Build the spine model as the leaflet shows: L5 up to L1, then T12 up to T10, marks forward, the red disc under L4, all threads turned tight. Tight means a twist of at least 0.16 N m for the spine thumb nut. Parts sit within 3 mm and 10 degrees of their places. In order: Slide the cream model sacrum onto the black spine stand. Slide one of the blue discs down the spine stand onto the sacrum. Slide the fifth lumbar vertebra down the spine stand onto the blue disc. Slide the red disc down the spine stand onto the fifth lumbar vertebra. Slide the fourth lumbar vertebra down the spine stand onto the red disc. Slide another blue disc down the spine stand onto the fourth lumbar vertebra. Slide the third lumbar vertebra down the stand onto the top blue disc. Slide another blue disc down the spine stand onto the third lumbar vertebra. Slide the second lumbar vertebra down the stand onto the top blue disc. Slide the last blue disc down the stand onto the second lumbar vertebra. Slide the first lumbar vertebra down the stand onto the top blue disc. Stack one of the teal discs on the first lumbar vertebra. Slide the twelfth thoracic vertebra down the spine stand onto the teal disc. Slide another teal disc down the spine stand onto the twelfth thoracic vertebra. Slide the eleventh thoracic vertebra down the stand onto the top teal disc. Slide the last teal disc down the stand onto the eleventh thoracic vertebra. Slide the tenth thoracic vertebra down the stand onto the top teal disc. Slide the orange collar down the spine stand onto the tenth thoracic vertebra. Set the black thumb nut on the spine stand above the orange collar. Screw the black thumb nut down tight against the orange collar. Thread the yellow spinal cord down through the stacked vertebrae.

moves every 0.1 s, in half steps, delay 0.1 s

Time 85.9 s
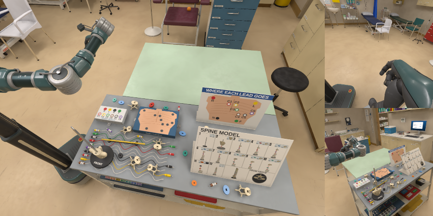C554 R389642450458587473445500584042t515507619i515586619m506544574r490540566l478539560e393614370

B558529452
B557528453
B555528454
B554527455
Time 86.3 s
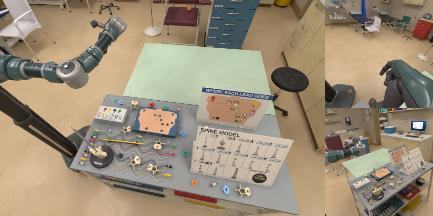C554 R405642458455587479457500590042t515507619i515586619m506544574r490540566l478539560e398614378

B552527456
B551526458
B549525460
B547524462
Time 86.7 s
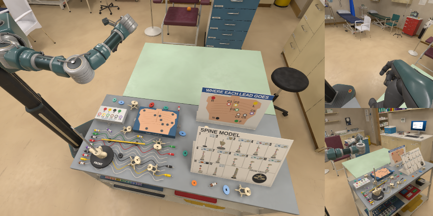C554 R420642463453587484468500595042t515507619i515586619m506544574r490540566l478539560e403614385

B544523463
B541521465
B538520467
B536519470
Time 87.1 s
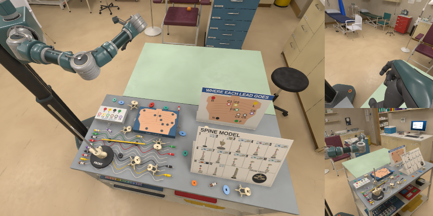C554 R435642467451587490479500598042t515507619i515586619m506544574r490540566l478539560e410614391

B533518472
B530516475
B526514478
B523512481
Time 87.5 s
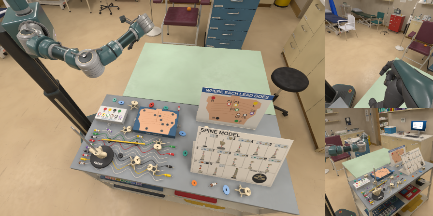C554 R443642468451587493486500599042t515507619i515586619m506544574r490540566l478539560e413614394

B520511483
B517509486
B513507489
B509505492
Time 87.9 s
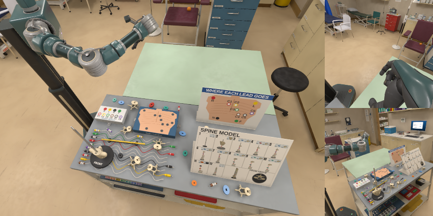C554 R449642468450587495491500600042t515507619i515586619m506544574r490540566l478539560e416614396

B506503495
hold
hold
hold
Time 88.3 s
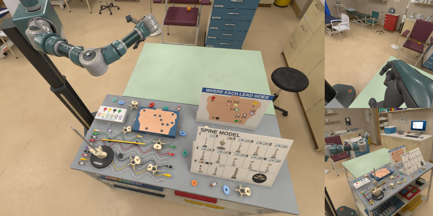C554 R450642468450587496492500600042t515507619i515586619m506544574r490540566l478539560e417614397

hold
R497510503e501512503
R497526503e501528503
R497542501e502540501
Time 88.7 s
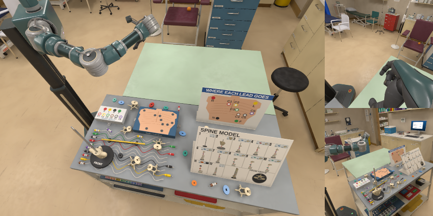C554 R450644468451587496492500600042t515507619i515586619m506544574r490540566l478539560e417615397

R497546501e502546501
R497544501e501548503
R497534501e501540503
Re501524503
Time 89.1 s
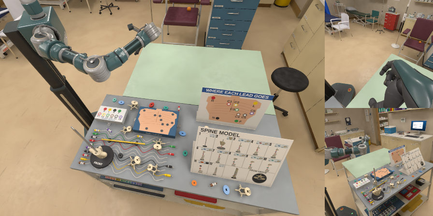C554 R450653468450587496492500600042t515507619i515586619m506544574r490540566l478539560e417624397

R495504502
R495498502
hold
hold
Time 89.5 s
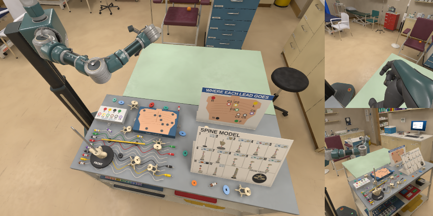C554 R450654468451587496492500600042t515507619i515586619m506544574r490540566l478539560e417627397

R494510498
R488520493
R479538487
R473552481
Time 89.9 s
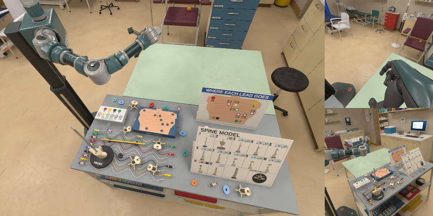C554 R449657467450587496492500600042t515507619i515586619m506544574r490540566l478539560e416628396

R466572473500496500500
R459586468500492500500
R452598464500484500500
R450602463500478500500
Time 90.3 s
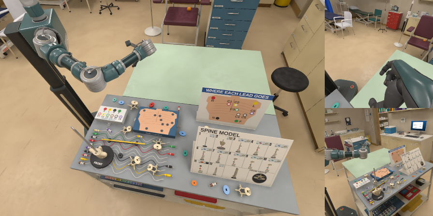C554 R442672461450587494488500599042t515507619i515586619m506544574r490540566l478539560e411633389

R450604465500468500500
R451602465498460499500
R451600467498450499500
R451596467501444498500
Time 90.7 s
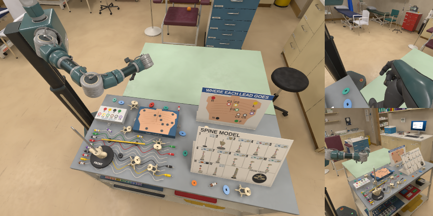C554 R433694453453587482464500593042t515507619i515586619m506544574r490540566l478539560e408639387

R450594469500436500500
R452592470498434499500
R454590471498434499500
R457584472500438500500
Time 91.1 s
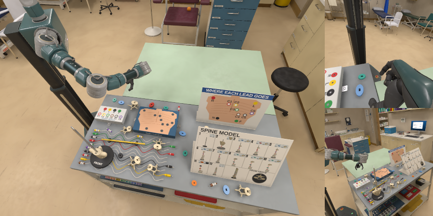C554 R424713445465586464427500569042t515507619i515586619m506544574r490540566l478539560e409647392

R462570476500448500500
R470556484499458497500e505516519
R478540489499470497500
R486526492500480500500
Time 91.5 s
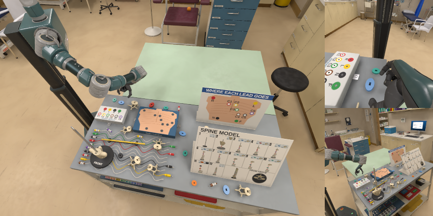C554 R417727440480586454408500539042t515507619i515586619m506544574r490540566l478539560e409652396

R491512496500490500500
hold
hold
hold
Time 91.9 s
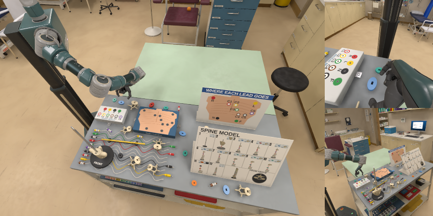C554 R416729439483586453406500533042t515507619i515586619m506544574r490540566l478539560e410653398

hold
hold
R500500500
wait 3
R493500501500494500500
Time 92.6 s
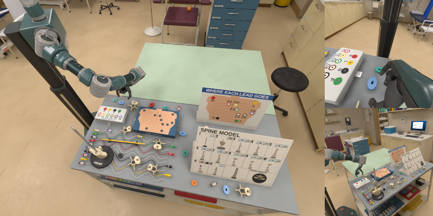C554 R417729439483587453406500533042t515507619i515586619m506544574r490540566l478539560e410653398

R488500502500488500500
R484500502500484500500
R480500501500482500500
R478500500500478500500
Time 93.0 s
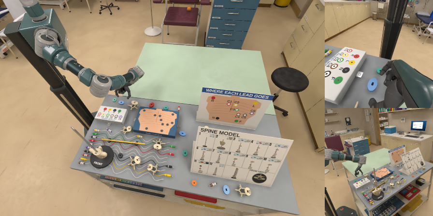C554 R415730439487587452403500525042t515507619i515586619m506544574r490540566l478539560e410653398

R481500499500478500500
R483500500500482500500
R487500501498486499500
R491500501
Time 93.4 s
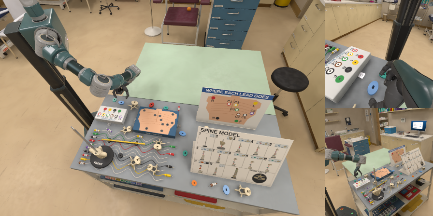C554 R411730438495587450401500510042t515507619i515586619m506544574r490540566l478539560e410654399

hold
hold
R494506498
R493516495
R490530492
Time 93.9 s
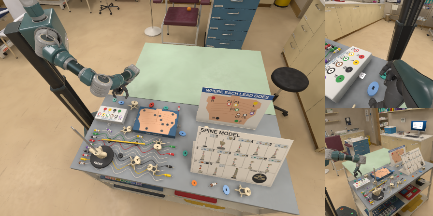C554 R411730438495586450400500509042t515507619i515586619m506544574r490540566l478539560e410654399

R491538490503502499500
R491540490
R494538493
R496528499
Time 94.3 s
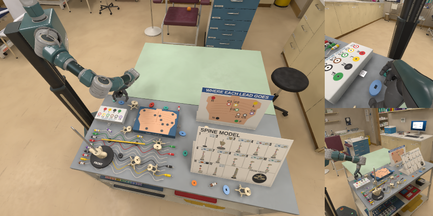C554 R410737436495587451401500510042t515507619i515586619m506544574r490540566l478539560e409656399

R498518499
hold
Rt497500500
hold
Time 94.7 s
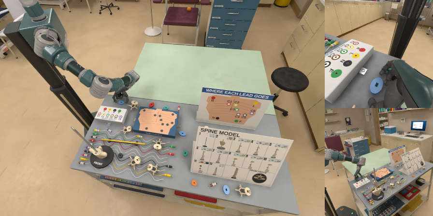C554 R410740436495587451401500510042t517507618i516586619m506544574r490540566l478539560e408658400

hold
R497512497t497505493i499494492
R496516494t498505493
R494518493t498505493i500495493
R493516495t499505494i501496495
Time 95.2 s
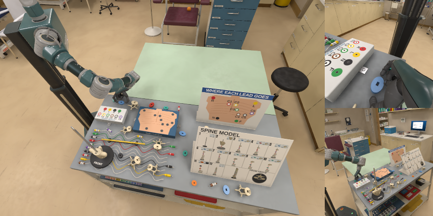C554 R410742435495587451401500510036t517511613i515581612m506544574r490540566l478539560e408658400

R493516495t499505496i501495497
R495514496t499505498i501495499
R497512497t499505500i500495501
Rt499505500i500500501
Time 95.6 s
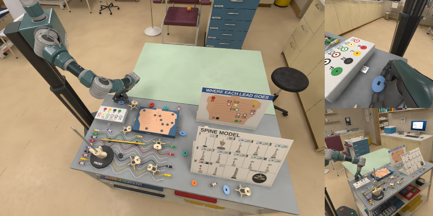C554 R410743434495587451401500510028t518517607i517576607m506543574r490540566l478539560e408659400

Rt498503499i500499500m500500499
Rt498506499i500496499m500500497r500500497l500500498
Rt498508499i500492499m500500497l501500497
Rm500500497r500500497
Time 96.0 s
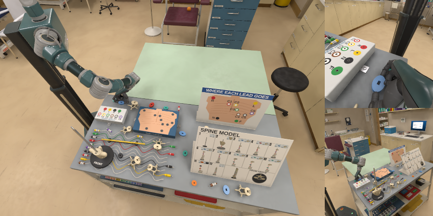C554 R410744434495587451401500510026t519518606i517575606m506544573r490540565l478539559e408659400

R494508498m500500497r500500497l501501497
Rt498508499m500500497r500500497
R494502498
R494494498m500500497r500500497l500500498
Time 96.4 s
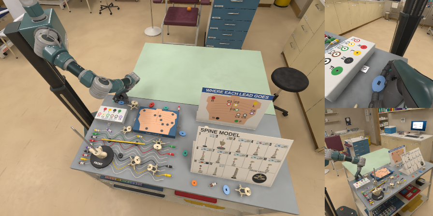C554 R410744434495587451401500510025t519518606i517574606m506544568r490540561l479540555e408659400

R496488499
R497482501m500500497r500501497l500500498
hold
Rm500501498l500501498
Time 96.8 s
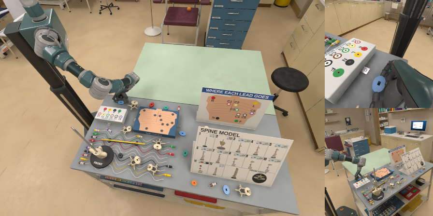C554 R410742434495587451401500510025t517519607i516574607m506544566r490541558l479540553e408658399

Rm500501498r499501499
hold
R497496501
R497490501t501508498i501493498r500501499l500501500
R498480499
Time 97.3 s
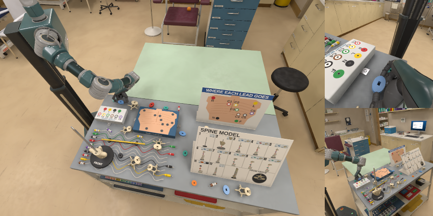C554 R409741434495587451401500510026t517519607i516574607m506545563r490542556l478541551e408658398

R498466499
R499452497500504500500
R499432493500514500500
R500412485500524500500
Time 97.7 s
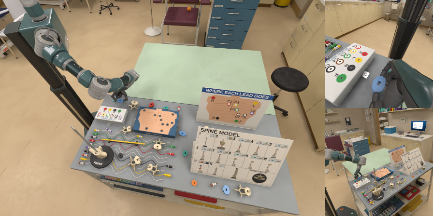C554 R409735434495587451401500511026t517519607i516574607m506545563r490543556l478542551e408655396

R499396476500534500500
R499388470499544502500
R499382461499556502500
R498376456499564502500
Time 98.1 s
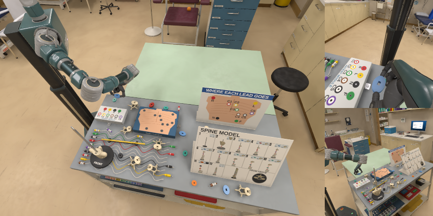C554 R409715429484587454406500533026t517519607i516574607m506545563r490543556l478542551e403644384

R500372452499568502500
R498372452499570502500
R498372452499570502500
R498372452499568502500
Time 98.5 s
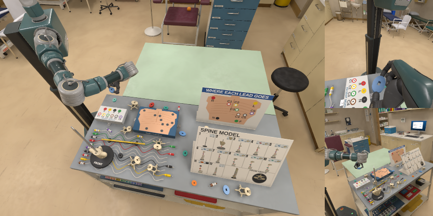C554 R409690420465587466430500572026t517519607i516574607m506545563r490543556l478542551e389631368

R498372452499568502500
R496372451499568502500
R495374448499570502500
R494378446501570503500e406474475
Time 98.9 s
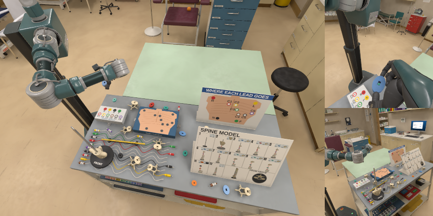C554 R408664411453587486471500596026t517519607i516574607m506545563r490543556l478542551e371619358

R492394434502568501500e408484482
R490412423500568500500
R489436405499568502500
R488456392501568503500
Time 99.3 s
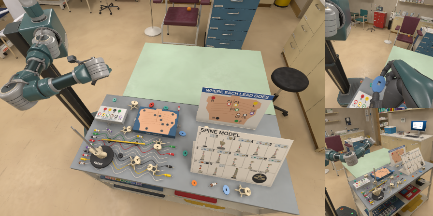C554 R407642399452587510519499598026t517519607i516574607m506545563r490543556l478542551e351615354

R487478378500568500500e417488503
R485492371500568500500e429490506
R485498367500566500500e439496508
R485500365499566502500e453490509
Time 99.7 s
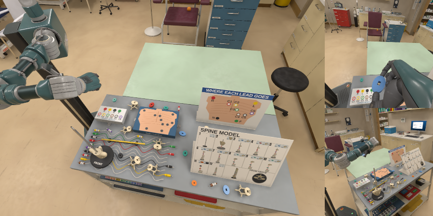C554 R406636375461586532563499578026t517519607i516574607m506545563r490543556l478542551e334612354

R485500367499568502500e462494508
R486502369497568501500e474498505
R488510381498566499500
R488520396498562499500
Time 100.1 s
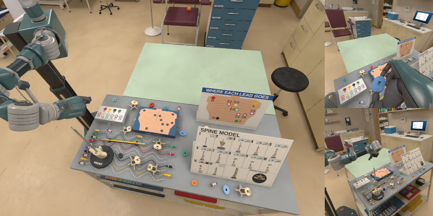C554 R403636348480586547592500539026t517519607i516574607m506545563r490543556l478542551e324611356

R490524418497554501500t502508498
R493526441497544501500
R498526467497530501500
R502522486500520500500
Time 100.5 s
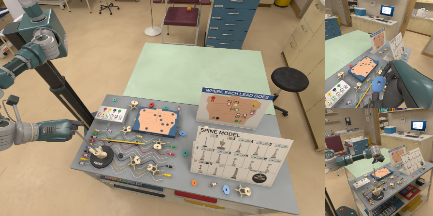C554 R402641330499586551600500502026t518519607i516574607m506545563r490543556l478542551e319610357

R503514499500510500500
hold
hold
hold
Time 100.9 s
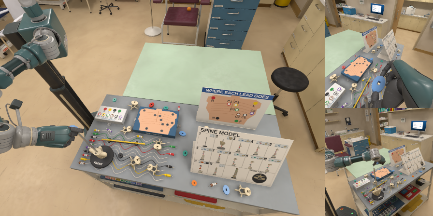C554 R402644327504586551600500492026t519519607i516574607m506545563r490543556l478542551e316610358

hold
hold
R504498506
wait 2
R501500503
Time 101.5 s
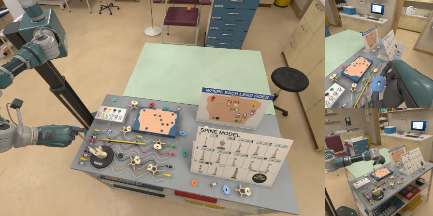C554 R402644328504586550600500493026t519519607i516574607m506545563r490543556l478542551e316610358

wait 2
R495498507
R489498511498502499500
R485496511
R485496511
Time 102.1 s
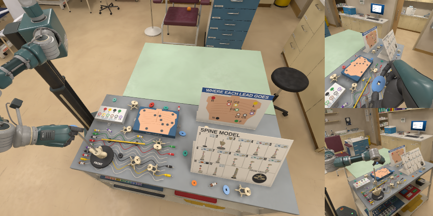C554 R401644328504586550600500492026t519519607i516574607m506545563r490543556l478542551e315610359

R493498508
R500500506
Rt499508498
hold
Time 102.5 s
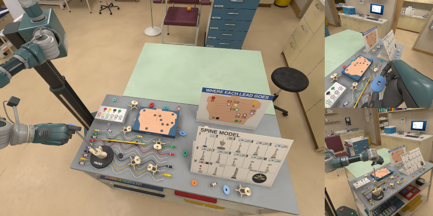C554 R399644329505587550600500492026t519519607i516574607m506545563r490543556l478542551e313610360

R500500504
R494500509499500502500
R488502514499498502500e492510503
R482504523
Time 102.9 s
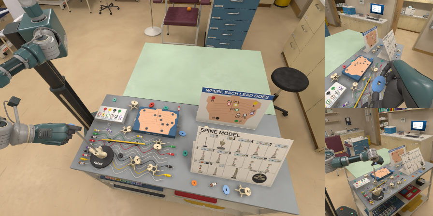C554 R399644330504587550600500492026t518519607i516574607m506545563r490543556l478542551e312610360

R479508526500496500500
R484508519
R491506511
R499504508
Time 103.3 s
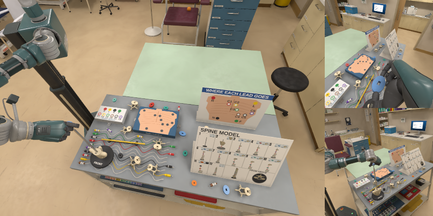C554 R395645333503587550600500494026t518519607i516574607m506545563r490543556l478542551e308611362

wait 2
R501498503
hold
R501502503
R501508503
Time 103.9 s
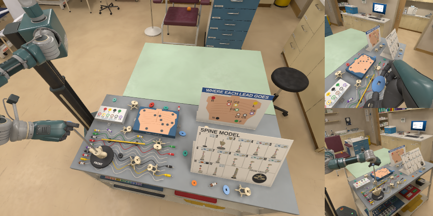C554 R394646334503587550600500494026t518519607i516574607m506545563r490543556l478542551e307611362

R501512503
R501512503
R500512504
R500510504
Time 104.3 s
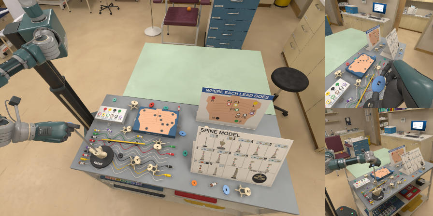C554 R394648334503586550600500494026t518519607i516574607m506545563r490543556l478542551e307612362

R503506503
R503502503497500501500
hold
hold
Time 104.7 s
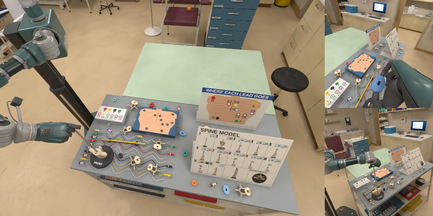C554 R394649334502587549600501494026t518519607i516574607m506545563r490543556l478542551e307612362

R501504503
R501512503
R501526503
R501538503
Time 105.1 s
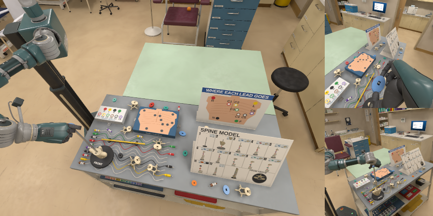C554 R394651334503587549600501494026t518519607i516574607m506545563r490543556l478542551e307613362

R501556503e507532494
R501574503
R499596502
R498608499
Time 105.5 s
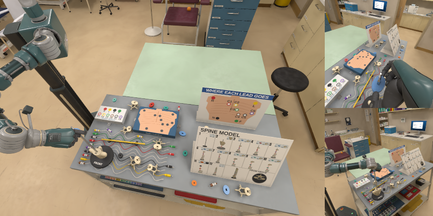C554 R395664334502587550600501494026t518519607i516574607m506545563r490543556l478542551e307618362

R500616500e515554495
R500620500e519560495
R498622499e520560497
R498620499e525558497
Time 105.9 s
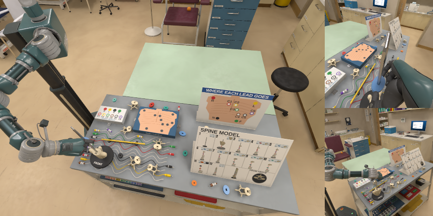C554 R394688334502587550600501494026t519519607i516574607m506545563r490543556l478542551e309627361

R499618497e528560500
R499614497e531566504
R499598497
R498580499
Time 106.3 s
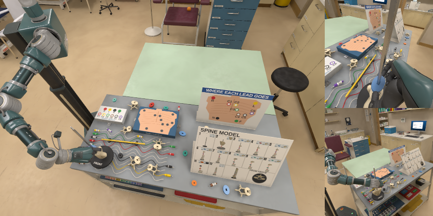C554 R394711334502587550600500495026t519519607i517574607m506545563r490543556l478542551e313639361

R498550499
R498526499
R498508499
hold
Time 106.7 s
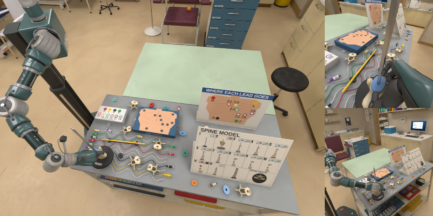C554 R394721334502587550600501495026t519519607i517574607m506545563r490543556l478542551e317646362

R498500499500502500500
hold
hold
hold
R499496502t499506499i501494499
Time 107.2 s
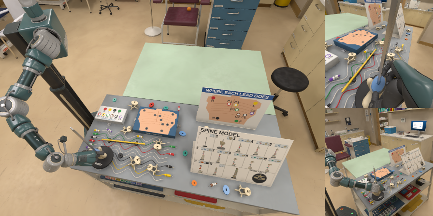C554 R394721334502587550600500494026t519519607i517574607m506545563r490543556l478542551e317646362

Rt499502500i500498500
Rt500499500i500501500
R501494503
R501490503t500498500i500501499
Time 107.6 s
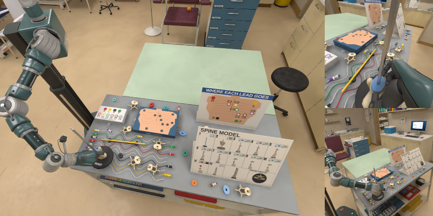C554 R394721334503587550600501494027t519518607i516576607m506545563r490543556l478542551e317646362

R501482503t500497501i500502500
R500472496t499495504i499505505m500500501r500500501l500500501
R499464487t498496503m500499505r500500503l501498503
R499460471t497497503m500498507r500499503l501497504
